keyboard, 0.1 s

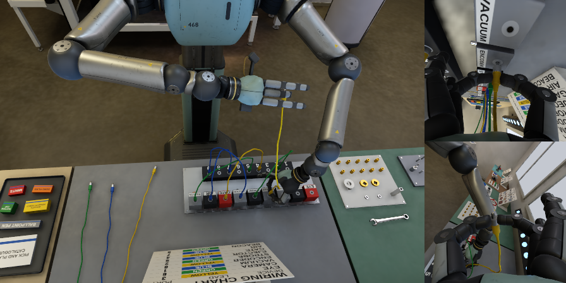R 236 512 518, 98 16 10, 18 -63 -75, 6, tips 0 -14 128, 23 78 145, 0 9 130, -23 77 145. L 282 971 416, -49 87 -7, 21 4 -98, 7, tips 0 15 128, 23 -78 145, 0 -10 131, -23 -77 145. Base. Camera 1049, 4 83 56, 100 -5 0

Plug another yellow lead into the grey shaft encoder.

R> x6 L> f3 w1 x7
